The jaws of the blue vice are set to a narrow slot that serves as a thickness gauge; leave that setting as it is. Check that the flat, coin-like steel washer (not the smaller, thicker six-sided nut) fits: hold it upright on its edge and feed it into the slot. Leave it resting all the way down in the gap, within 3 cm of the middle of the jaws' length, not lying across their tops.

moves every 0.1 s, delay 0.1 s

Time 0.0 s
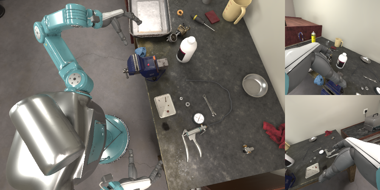C575 R505658232522561577592514463096t515488623i521606624m504606625e479656139 L491647358570561463454499411096t515512623i521394624m504394625e390663369

hold
R500498500 L499498500e497495498
R499491500e500495502 L499492500e491485495
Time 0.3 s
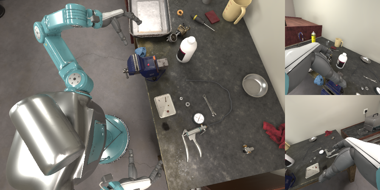C575 R505658232522561577592514463096t515488623i521606624m504606625e479655139 L491647358570561463454499411096t515512623i521394624m504394625e390663369

R498483500e499490503 L498484500e489474494
R498477500e498485504 L498477500e490468496
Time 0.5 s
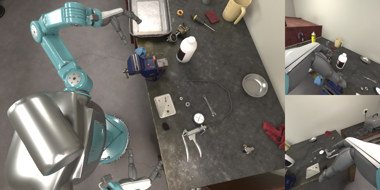C575 R505654232522561577592514463096t515488623i521606624m504606625e479654139 L491644358570561463454499411096t515512623i521394624m504394625e388657368

R499475500500500499500e496482503 L499474500500500499500e492467498
R500477500e495482502 L500476500e493468499
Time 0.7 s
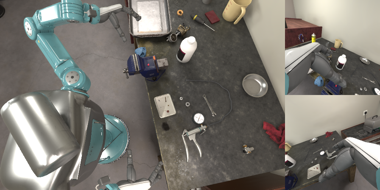C575 R504649232522561577592513463096t515488623i521606624m504606625e478650140 L491638358570561463454499411096t515512623i521394624m504394625e386650367

R500478500e495481501 L501477500e494469499
R500480500e495483501 L501481500e495473500
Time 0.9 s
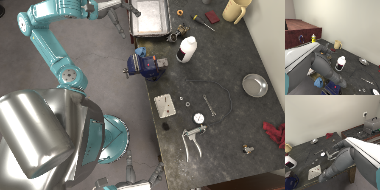C575 R504644232522560577592513463096t515488623i521606624m504606625e477646140 L491633358570560463454499411096t515512623i521394624m504394625e385644367

R501480500e495482501 L500481500e496473500
R501478500e495481501 L500479500e496471500
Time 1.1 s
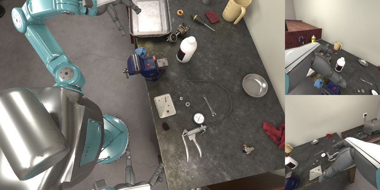C575 R504641232522560577592513463096t515488623i521606624m504606625e476644140 L491630358570561463454499411096t515512623i521394624m504394625e384641367

R501479500e495481501 L500478500e496469500
R501480500e496482501 L501479500e496469499
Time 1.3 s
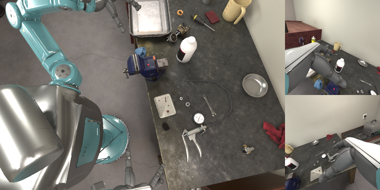C575 R505635232522560577592513463096t515488623i521606624m504606625e475638141 L491624358570560463454499411096t515512623i521394624m504394625e383632367

R501484500500500501500e496484500 L502483500e495471499
R501490500e497490500 L501490500500500501500e496478498
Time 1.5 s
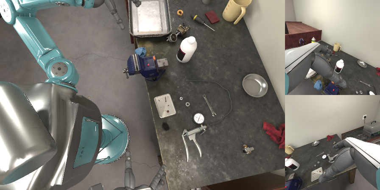C575 R505631232522561577592513463096t515488623i521606624m504606625e474634141 L491620358570561463454499411096t515512623i521394624m504394625e382625367

L501497500e497489498
hold
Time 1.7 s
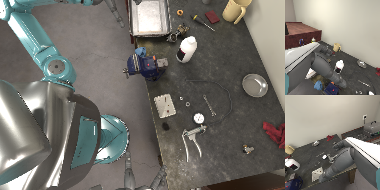C575 R505631232522561577592514463096t515488623i521606624m504606625e474633141 L491620358570561463454499411096t515512623i521394624m504394625e381622367

R501500500
hold
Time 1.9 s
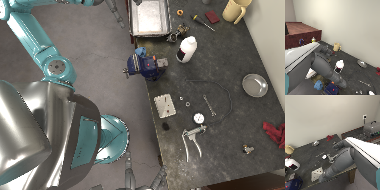C575 R505631232521561577592514463096t515488623i521606624m504606625e474634141 L492620358570561463454499411096t515512623i521394624m504394625e381622366

hold
hold
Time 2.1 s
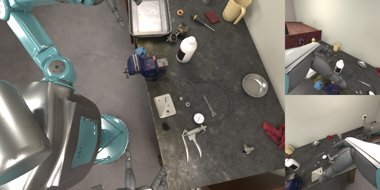C575 R505631232522561577592514463096t515488623i521606624m504606625e474634141 L491620358570561463454499411096t515512623i521394624m504394625e381622366

Li499500500m500505500
Li497500500m500529496
Li495500500m501554477
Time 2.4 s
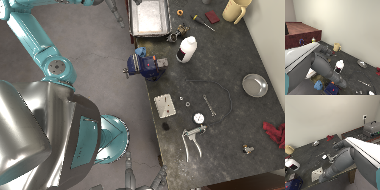C575 R505631232522561577592514463096t515488623i521606624m504606625e474634141 L492620358570561463454499411096t515512623i521394624m504397625e381622366

Li495500500m502554460
Lm502533455
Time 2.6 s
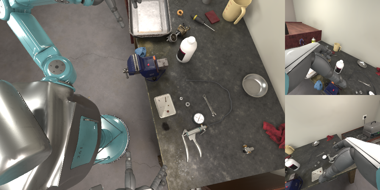C575 R505631232522561577592514463096t515488623i521606624m504606625e474634141 L491620358570561463454499411082t515512623i518395624m505435614e381622366

Lm501512470
Lm500501488
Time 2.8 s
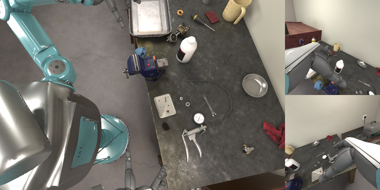C575 R505631232522561577592514463096t515488623i521606624m504606625e474634141 L492620358570561463454499411072t515512623i516395624m506455583e381622366

Lm500501496
hold
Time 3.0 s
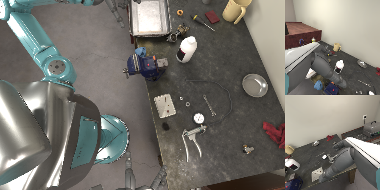C575 R505631232522561577592514463096t515488623i521606624m504606625e474634141 L491620358570561463454499411072t515512623i515395624m506456576e381622366

L508505498500503501500t500495501i500510501e510503508
L526514493499509505500t500490502i500516501m500500499e528500520
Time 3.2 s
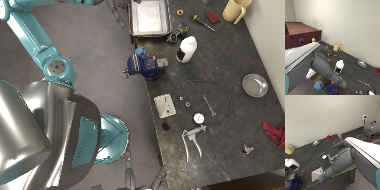C575 R505631232522561577592514463096t515488623i521606624m504606625e474634141 L492620358570561463454499411071t515512623i515395624m506457575e383623368

L540523489499514507500t500489501i500516496e542497525
L544528486499516507500t500489500i500513489
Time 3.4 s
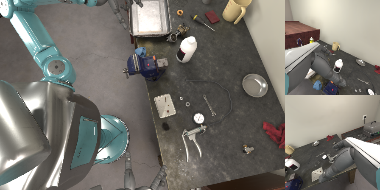C575 R505631232522561577592513463096t515488623i521606624m504606625e474634141 L496622357566563459449497414062t515508624i515404625m506457575e386623370

L542530484499516505500t500490495i501512483
L538532482500516504500t500489489i501511487
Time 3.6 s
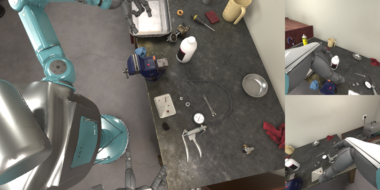C575 R505631232522561576592514463096t515488623i521606624m504606625e474634141 L505628354557566451439493421050t515501625i515414621m506456574e396622375

L536534482501517503500t501487483i501509493
R500500500 L535535481502517502500t500490486i500503498
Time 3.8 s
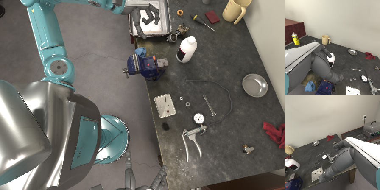C575 R505631232522561577592513463096t515488623i521606624m504606625e474634141 L515637349546568443428490431036t516491618i516423608m506456574e409624381

L534536480502516500500t500492494
L531537479503516499500t499498501i501505499m500500499
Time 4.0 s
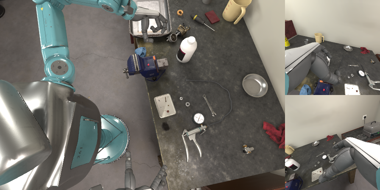C575 R505631232522561576592514463096t515488623i521606624m504606625e474634141 L522645344538569438420490440028t516484608i516426608m506456574e418626382

L529538478504515499500t500500499i500501500m501500500
L528539477505515499500t500499497m501500500
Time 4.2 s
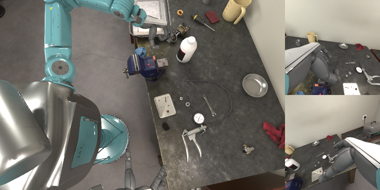C575 R505631232522561576592513463096t515488623i521606624m504606625e474634141 L528652340531570436414492450025t516483609i517428607m506456574e426630383

L527539477506515498500t501499497m500500501
L525540477506514498500t501498498m499500500
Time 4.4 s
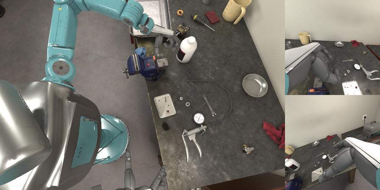C575 R505631232522561576592513463096t515488623i521606624m504606625e474634141 L532659336526572436410494457026t516483608i517428607m507456574e430632384

L524540476506513497500t500497499i500504499
L523541476507512497500t500492499i501508498m500500497
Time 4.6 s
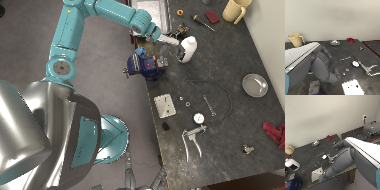C575 R505631232522561576592513463096t515488623i521606624m504606625e474633141 L539670330518575437405497469024t517481606i517427607m506456574e441638383

L522541476508512498500t500500501i500501500m501500500
L522541476508511498500t500500501i499497501m500500501
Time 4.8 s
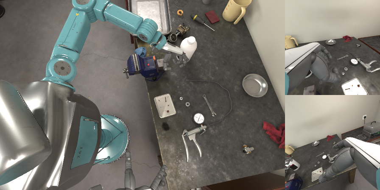C575 R505631232522561576592513463096t515488623i521606624m504606625e474633141 L543679325514578439402501478018t516477606i517432606m506456573e449644381

L522541475508511498500
L521541475508510498500t500501500e531523483
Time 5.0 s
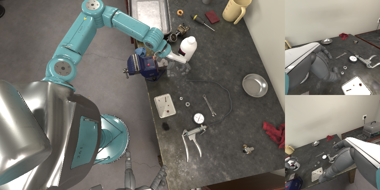C575 R505631232522561576592513463096t515488623i521606624m504606625e474633141 L547685321511581442401502485020t516478606i517430607m507456574e452646379

L521542475508509498500i500499500e531521480
L521541476508508499500e530521478
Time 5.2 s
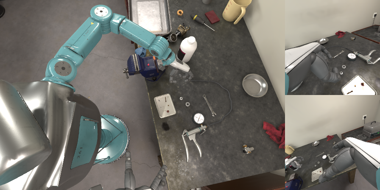C575 R505631232522561576592513463096t515488623i521606624m504606625e474633141 L551694316507584446400504493022t516479607i517428608m506456575e459652375

L521542476508507500500e530522475
L522542476508507500500
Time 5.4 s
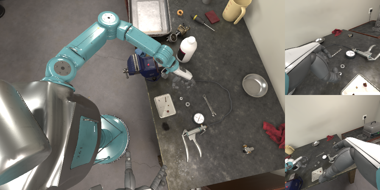C575 R505631232522561576592513463096t515488623i521606624m504606625e474634141 L556705310504588452400505501022t516479606i517427608m506456575e469659368

L522540476507506501500
L520538478506504502500
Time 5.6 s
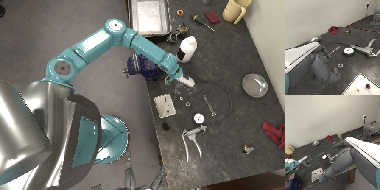C575 R505631232522561576592514463096t515488623i521606624m504606625e474634141 L561714305501590457400504506022t516479606i517427608m506456575e475663361

L518533481505503502500
L514526486503502502500
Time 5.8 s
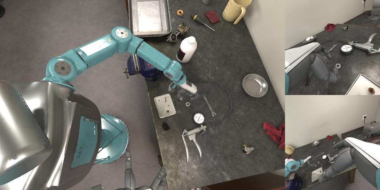C575 R505631232522561576592513463096t515488623i521606624m504606625e474633141 L564720301499591459400503509022t516479606i517427608m506456575e478665358

L509516491502501501500
L504507496
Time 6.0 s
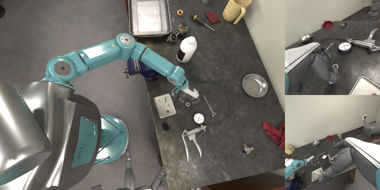C575 R505631232522561576592514463096t515488623i521606624m504606625e474634141 L568727298496592462401500511022t516479606i517427608m506456575e482668350

hold
L500500500500500500500
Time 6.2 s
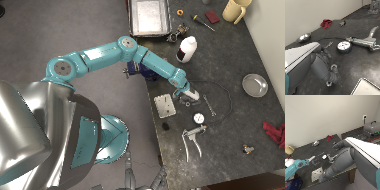C575 R505631232522561576592514463096t515488623i521606624m504606625e474634141 L568728297496593463401500511022t516479606i517427608m506456575e482668350

hold
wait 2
L500502501
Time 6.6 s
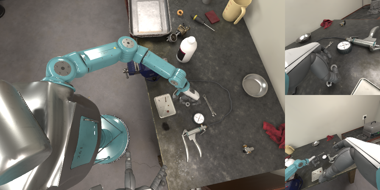C575 R505631232522561577592514463096t515488623i521606624m504606625e474634141 L568728297496593463401500511022t516479606i517427608m506456575e483668350

L501504502
L502505503
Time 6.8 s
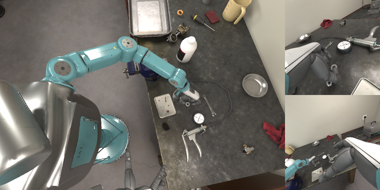C575 R505631232522561577592514463096t515488623i521606624m504606625e474634141 L568729297496593463401500511022t516479606i517427608m506456575e483669350

L502505503
L502505502
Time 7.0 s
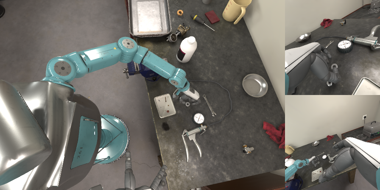C575 R505631232522561577592514463096t515488623i521606624m504606625e474634141 L569730298496593463401500511022t516479606i517427608m506456575e483669349

L502505501
L501505501
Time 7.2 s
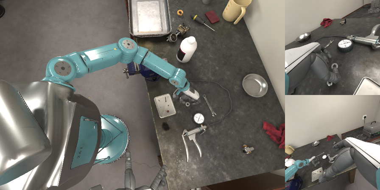C575 R505631232522561577592514463096t515488623i521606624m504606625e474634141 L569731298496593463401500511022t516479606i517427608m506456575e483670349

L500504501
L500504501
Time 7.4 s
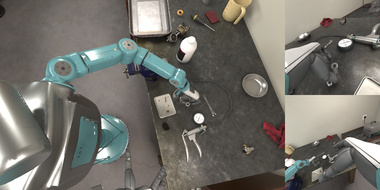C575 R505631232522561577592514463096t515488623i521606624m504606625e474634141 L569732299496593463401500511022t516479606i517427608m506456575e483670348

L500505500
L500506500
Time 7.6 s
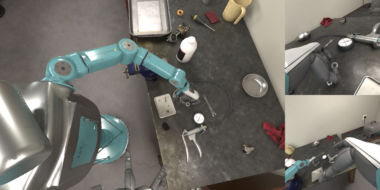C575 R505631232522561577592514463096t515488623i521606624m504606625e474634141 L569733299496593463401500511022t516479606i517427608m506456575e483671348

L500506500
L500506500
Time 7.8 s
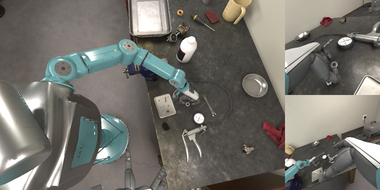C575 R505631232522561577592514463096t515488623i521606624m504606625e474634141 L569734299496593463401500511022t516479606i517427608m506456575e483671347

L500506500
L500505500
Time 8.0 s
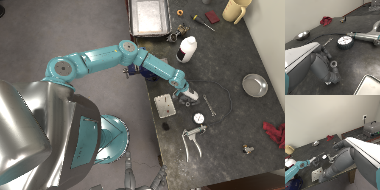C575 R505631232522561577592514463096t515488623i521606624m504606625e474634141 L569736299496593463401500511022t516479606i517427608m506456575e483672347

L500505500
L500505500
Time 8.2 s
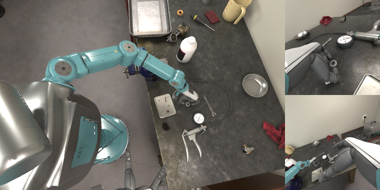C575 R505631232522561577592513463096t515488623i521606624m504606625e474634141 L569736299496593462401500511022t517479606i517427607m506456575e483672347

L500500500
hold
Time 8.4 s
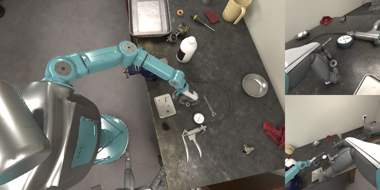C575 R505631232522561577592513463096t515488623i521606624m504606625e474634141 L569736299496593463401500511022t517479606i517427607m506456575e483672346

hold
hold
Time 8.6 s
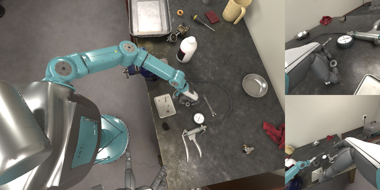C575 R505631232522561577592514463096t515488623i521606624m504606625e474634141 L569736298496593463401500511022t517479606i517427607m506456575e483672347

hold
hold
Lt500497500i500503500
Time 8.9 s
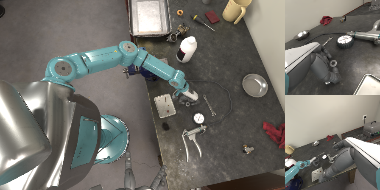C575 R505631232522561577592514463096t515488623i521606624m504606625e474634141 L569736299496593463401500511023t517479606i517427607m506456575e483672347

Lt500495500i500505500
hold
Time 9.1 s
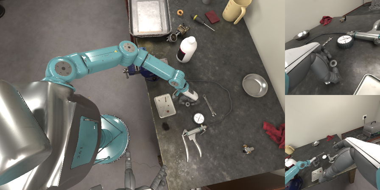C575 R505631232522561577592514463096t515488623i521606624m504606625e474634141 L569736299496593463401500511019t517477606i517429607m506456575e483672347

Li500505500
Lt500498500i500505500
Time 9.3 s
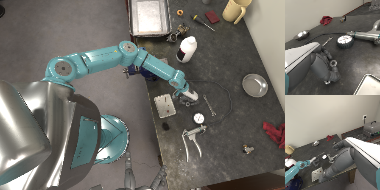C575 R505631232522561577592514463096t515488623i521606624m504606625e474634141 L569736299496593463401500511016t517475606i517432608m506456575e483672347

hold
Lt501498500i501505500
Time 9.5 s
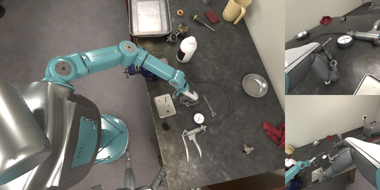C575 R505631232522561577592514463096t515488623i521606624m504606625e474634141 L569736299496593463401500511013t517474606i517435608m506456575e483672347

Lt501497500i501505500
Lt501497500i501505500
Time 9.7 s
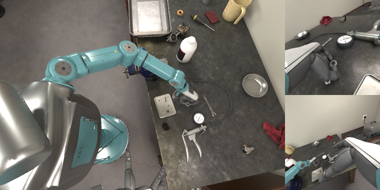C575 R505631232522561577592514463096t515488623i521606624m504606625e474634141 L569736299496593463401500511011t518473606i518437608m506456575e483672347

Lt500499500i500501500
Lt499499499i500502499m500500499
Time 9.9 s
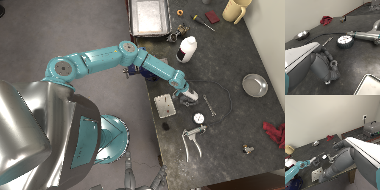C575 R505631232522561577592514463096t515488623i521606624m504606625e474634141 L569736299496593463401500511010t518473607i518438609m506456575e483672347

L500502499t499496498i500504497m500500497
Lt500495498i501506497
